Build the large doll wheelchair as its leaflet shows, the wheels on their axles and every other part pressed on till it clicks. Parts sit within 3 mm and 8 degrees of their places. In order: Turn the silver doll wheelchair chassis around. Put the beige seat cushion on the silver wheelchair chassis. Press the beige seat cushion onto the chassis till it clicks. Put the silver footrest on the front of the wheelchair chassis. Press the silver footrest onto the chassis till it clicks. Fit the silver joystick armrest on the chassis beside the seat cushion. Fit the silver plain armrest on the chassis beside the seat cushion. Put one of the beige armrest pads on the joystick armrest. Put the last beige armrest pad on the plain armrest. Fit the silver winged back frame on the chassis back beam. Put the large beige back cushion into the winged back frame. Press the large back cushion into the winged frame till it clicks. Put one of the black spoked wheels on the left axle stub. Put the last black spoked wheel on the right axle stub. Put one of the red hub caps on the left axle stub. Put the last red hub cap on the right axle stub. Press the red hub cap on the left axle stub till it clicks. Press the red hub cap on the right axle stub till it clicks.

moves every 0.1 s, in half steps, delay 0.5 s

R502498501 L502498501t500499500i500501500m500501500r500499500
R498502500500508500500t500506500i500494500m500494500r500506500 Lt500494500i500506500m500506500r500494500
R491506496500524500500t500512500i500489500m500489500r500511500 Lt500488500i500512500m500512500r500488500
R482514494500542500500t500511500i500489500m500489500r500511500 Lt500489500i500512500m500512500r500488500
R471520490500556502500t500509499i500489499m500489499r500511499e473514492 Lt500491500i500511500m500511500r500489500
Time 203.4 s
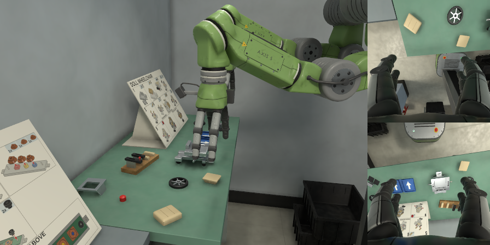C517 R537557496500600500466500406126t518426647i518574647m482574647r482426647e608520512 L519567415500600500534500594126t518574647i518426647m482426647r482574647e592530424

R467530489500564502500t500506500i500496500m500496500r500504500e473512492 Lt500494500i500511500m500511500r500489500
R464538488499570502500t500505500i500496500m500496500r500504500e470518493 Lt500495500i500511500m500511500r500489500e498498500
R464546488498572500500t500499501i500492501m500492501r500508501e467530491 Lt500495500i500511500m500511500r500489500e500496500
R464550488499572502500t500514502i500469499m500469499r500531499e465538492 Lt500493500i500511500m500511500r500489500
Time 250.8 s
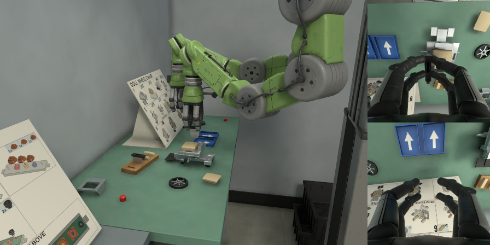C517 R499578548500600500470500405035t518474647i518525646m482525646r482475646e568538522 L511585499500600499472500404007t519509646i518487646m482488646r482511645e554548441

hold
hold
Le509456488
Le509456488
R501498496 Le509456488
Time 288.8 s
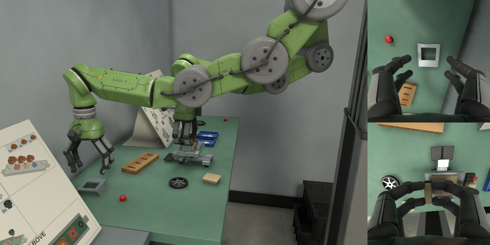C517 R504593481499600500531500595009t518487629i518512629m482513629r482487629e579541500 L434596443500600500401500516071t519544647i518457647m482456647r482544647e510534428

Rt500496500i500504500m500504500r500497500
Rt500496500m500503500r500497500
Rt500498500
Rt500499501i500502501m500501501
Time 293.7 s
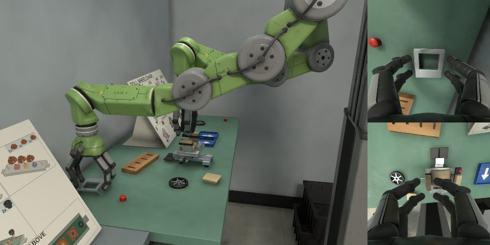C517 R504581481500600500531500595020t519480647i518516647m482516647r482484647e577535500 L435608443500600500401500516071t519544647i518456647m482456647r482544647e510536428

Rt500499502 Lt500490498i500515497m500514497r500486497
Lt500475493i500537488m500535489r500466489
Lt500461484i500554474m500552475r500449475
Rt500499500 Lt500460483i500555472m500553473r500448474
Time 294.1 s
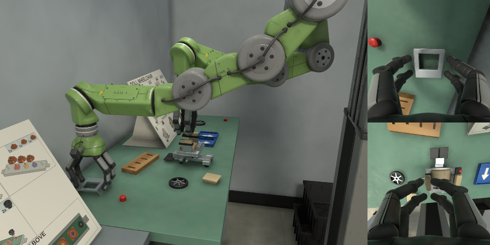C517 R504581481500600500531500595012t519484646i518512646m482511646r482488646e577535500 L435608443500600500401500516067t519541647i518458647m482458647r482542647e510536428

R500498502 L502496501t500461484i500554473
R491484514 L504478501t500463485i500553474m500552475r500450476
R480466527 L511458502501502504500t500464486i500552475m500551476r500451477
R467450543500498500500 L535446510503512512500t500465486i500551476m500550477r500452478
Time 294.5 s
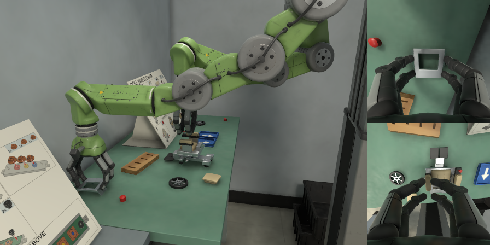C517 R504581481500600500531500595010t519486647i518513646m482513646r482487646e577535500 L434608443500600500401500516057t519536647i518463646m482464646r482535646e510536428

R459440555 L566446518505524519500t500465487i500551477m500549478r500453479
R453432564 L592446526504532528500i500550477
R446428570 L608442530504538534500t499466487
R441428573 L614442539501542539500m500548478r500454479
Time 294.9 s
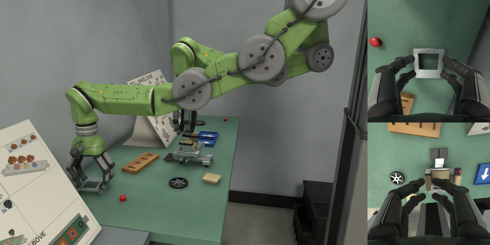C517 R502579483500600500531500595013t519486647i518514647m482514646r482486647e575533500 L435605443500600500401500516054t519534646i518464646m482465646r482534646e511537428

R438432578 L610446548500546543500i500550478r500454480
R436436578500498502500 L606452558496548546500t500466487
R434440579 L603454564493548549500
R436444578 L603456571487546552500
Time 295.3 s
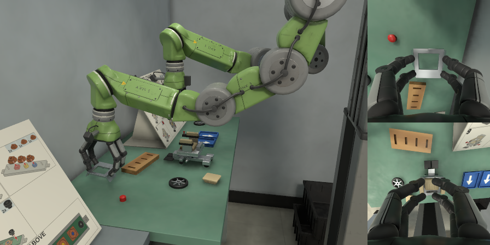C517 R493567494501600500531500595013t519486647i518514647m482514646r482486647e565523503 L448594447483599504407483532054t519534646i518464646m482465646r482534646e535551425

R441452573 L598456576484544555500
R452464560 L595460583481542558500
R465476543 L590464586477540561500
R481488523 L583470592472538564500
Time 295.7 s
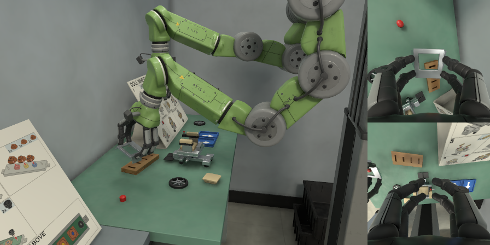C517 R480553510501600500530500595013t519486647i518514647m482514646r482486647e552510509 L469583458455588512432457560054t518535646i518464646m482465646r482534646e564560419

L576474597470534565500
L568480605468530567500
R502500500 L559486612466524567500
L548494616464518566500
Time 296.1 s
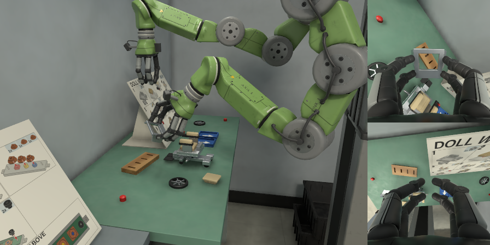C517 R469545523501600500530500595013t519486647i518514647m482514646r482486647e543501515 L486575472432571519467448579054t518535646i518464646m482465646r482534646e578562409

L535500615465514562500
L524502595472510550500
L516502568481508535500
L509502539488506519500
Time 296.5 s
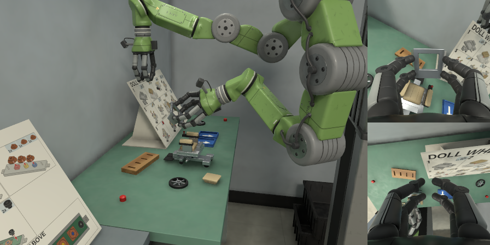C517 R466543526500600500530500595013t519486647i518514647m482514646r482486647e540500516 L502568494410535526513465593054t518535646i518464646m482465646r482534646e574564406

hold
hold
hold
hold
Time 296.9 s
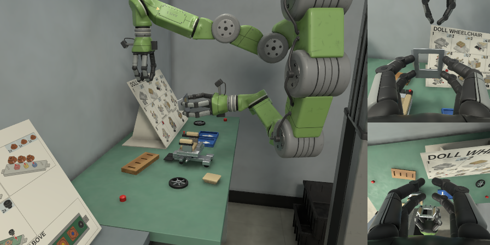C517 R466543526500600500530500595013t519486647i518514647m482514646r482486647e541500516 L508567515404504528528495596054t518535646i518464646m482465646r482534646e572565421

hold
L502500500500500502500
R503498497 L500500498
L499500496
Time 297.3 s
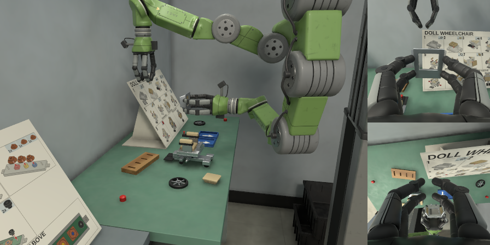C517 R466543526500600500530500595013t519486647i518514647m482514646r482486647e541500516 L508567518405500530530500595054t518535646i518464646m482465646r482534646e572565423

hold
R501498498
hold
B499501500
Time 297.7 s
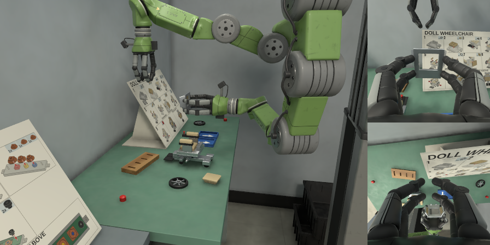C517 R466543526500600500530500595013t519486647i518514647m482514646r482486647e541500516 L508567518405500530530500595054t518535646i518464646m482465646r482534646e572565423

B492507500
B480515500
B468525500
B459532501
B453537501
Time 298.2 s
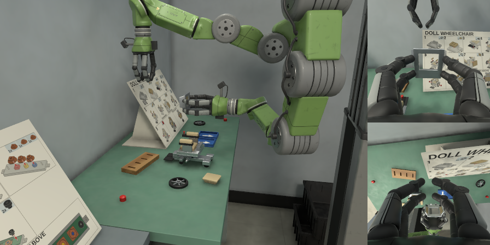C517 R466543526500600500530500595013t519486647i518514647m482514646r482486647e541500516 L508567518405500530530500595054t518535646i518464646m482465646r482534646e572566422

B452537501
B455535500
B463529500
B473521500
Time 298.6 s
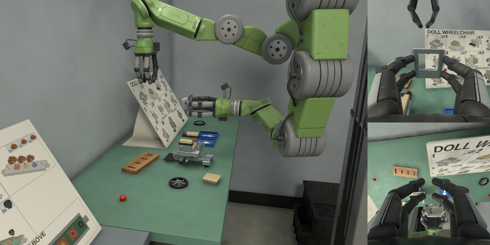C517 R470544520500600499530501595013t519486647i518514647m482514646r482486647e546500508 L512568512405500530530501595054t518535646i518464646m482465646r482534646e577566414

Lt500465487i499550477m499549478 B486511500
hold
hold
hold
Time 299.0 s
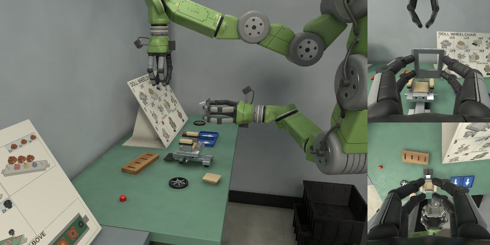C517 R485542496500600501529499596013t519486647i518514647m482514646r482486647e558500488 L526567489405499530530500595054t518535646i518464646m482465646r482534646e590565394

hold
hold
hold
hold
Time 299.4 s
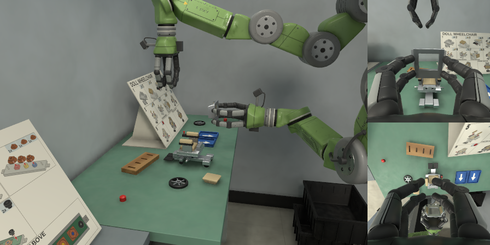C517 R489543488500600501530500596013t519486647i518514647m482514646r482486647e563500480 L531567481405499530530500595054t518535646i518464646m482465646r482534646e595565386

hold
hold
hold
R504526499 L502520500
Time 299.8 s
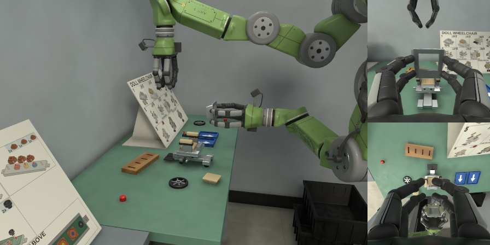C517 R489543490500600500530500596013t519486647i518514647m482514646r482486647e563500480 L530567482405500530530500595054t518535646i518464646m482465646r482534646e595566386

R504558499 L504546499
R504596499 L504576501
R502616501 L503588503
R502632501 L499588504
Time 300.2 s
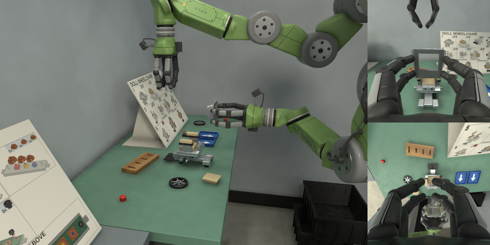C517 R489543490500600500530500596013t519486647i518514647m482514646r482486647e563500480 L530567482405500530530500595054t518535646i518464646m482465646r482534646e595566386

R502632501 L497574503
R502622501 L487548505
R502606501 L481522506
R502584500 L484506504
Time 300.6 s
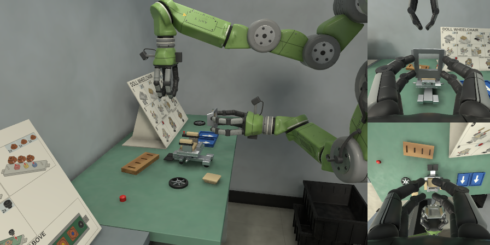C517 R489554490500600500530500596013t519486647i518514647m482514646r482486647e564507480 L530576482405499530530500595054t518535646i518464646m482465646r482534646e595566387

R501566498
R501552498
R501544498
R502526500 L502498500
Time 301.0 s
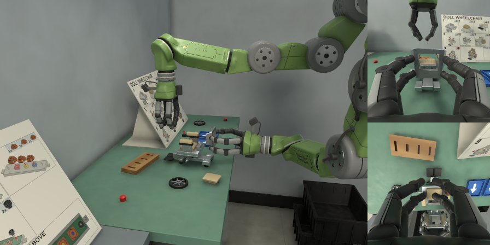C517 R489581490501600500529500596013t519486647i518514647m482514646r482486647e565522480 L529591483405499530530500595054t518535646i518464646m482465646r482534646e594566392

hold
hold
hold
hold
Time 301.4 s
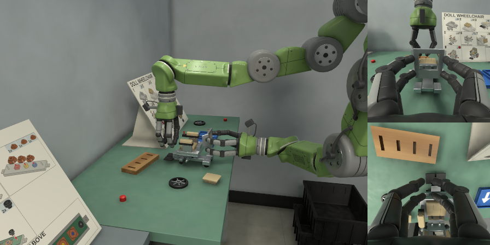C517 R489596490501600500530500596013t519486647i518514647m482514646r482486647e565528480 L527592484405500530530500595054t518535646i518464646m482465646r482534646e594566393

hold
hold
L500500500
R505498497500502500500 L494500501500500502500
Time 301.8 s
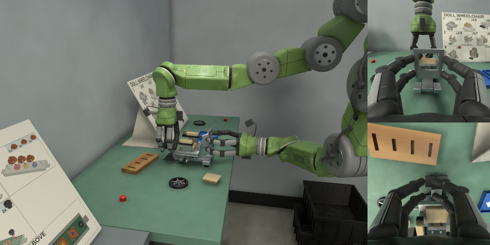C517 R489600490500600500530500596013t519486647i518514647m482514646r482486647e565530480 L527592484405500530530500595054t518535646i518464646m482465646r482534646e594566393

R507498496 L490500500501500504500
R507498496 L490498500501500504500
R508498498 L490498502501502504500
R509498496 L490500502501502504500
R509498496 L490500502
L492498502
L492498502
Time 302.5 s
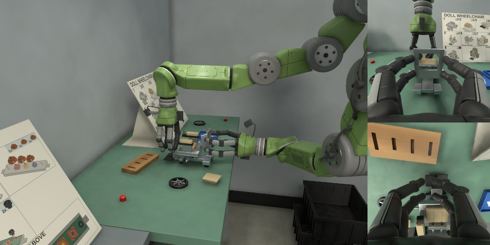C517 R489600490500600500530500595013t519486647i518514647m482514646r482486647e566530480 L525593484405498530530500595054t518535646i518464646m482465646r482534646e594566394

L492498502i499550477m499549478r499454480
L490498502i499550477m499549478r499454480
Li499550477m499549478r499454480
R504498499 Li499550477m499549478r499454480
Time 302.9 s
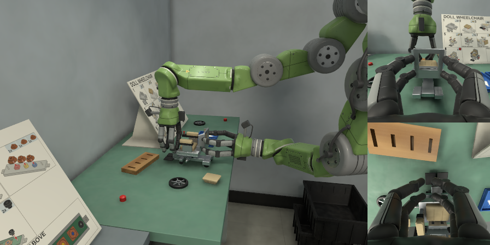C517 R491600490500600500530500595013t519486647i518514647m482514646r482486647e567531479 L523593485405496531531500595054t518535646i518464646m482465646r482534646e593566395

Li499550477m499549478r499454480
Li499550477m499549478r499454480
Lt501466487i499550477m499549478r499454480
Li499550477m499549478r499454480
